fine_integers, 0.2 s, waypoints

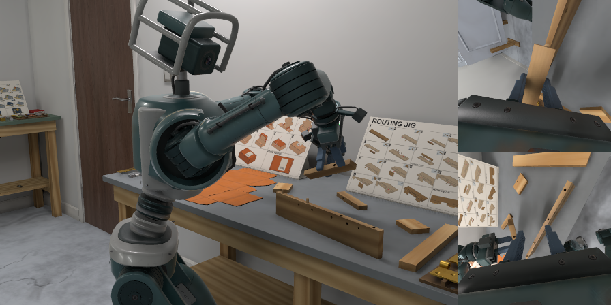R 436 -60 257, 41 37 -83, -28 -82 -50, 41. L 440 113 175, -27 -62 -74, 73 36 -58, 31. Base. Camera 58 -1318 542, 7 98 -21, 100 -7 -1
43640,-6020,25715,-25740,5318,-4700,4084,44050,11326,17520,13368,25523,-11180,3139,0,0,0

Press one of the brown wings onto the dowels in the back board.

43771,-1590,26247,-24594,5820,-5019,4084,44783,7806,19037,13210,24778,-12504,0,-9,6,-1
